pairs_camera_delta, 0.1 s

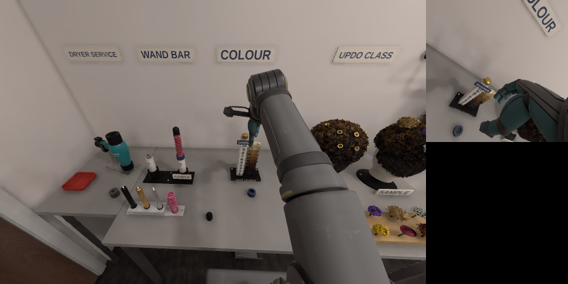R 132 -12 477, 0 82 58, 36 -54 76, 50, tips 13 8 104, 18 71 105, 4 70 105. Base. Camera 577, 0 -82 -58

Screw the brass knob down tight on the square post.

done
